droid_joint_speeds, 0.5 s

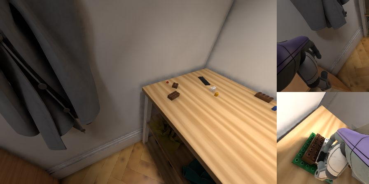R joints -18 111 8 43 -79 85 -63, 309 -746 40, 0 1 -100, -89 -46 0, 17, tips 18 24 107, 18 67 108, 6 45 63, -10 43 56. L joints -21 17 105 135 103 -96 -27, 121 450 103, 0 0 -100, -100 0 0, 23, tips 17 -20 106, 17 -74 107, 6 -43 74, -10 -40 66. Torso joints 263. Base. Head 0 40. Camera 213 0 394, 77 0 -64, 0 -100 0

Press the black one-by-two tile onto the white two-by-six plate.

[0.05, 0.00, -0.02, 0.01, -0.02, 0.02, 0.00, 0.79, -0.002, 0.001, -0.002, -0.002, 0.007, 0.000, 0.000, -0.002, 0.019, 0.000, -0.002, 0.014, 0.00, 0.00, 0.00, 0.00, 0.00, 0.00, 0.00, 0.76, 0.000, 0.000, 0.000, 0.000, 0.000, 0.000, 0.000, 0.000, 0.000, 0.000, 0.000, 0.000, 0.000, 0.000, 0.000, 0.000, 0.00, 0.00]
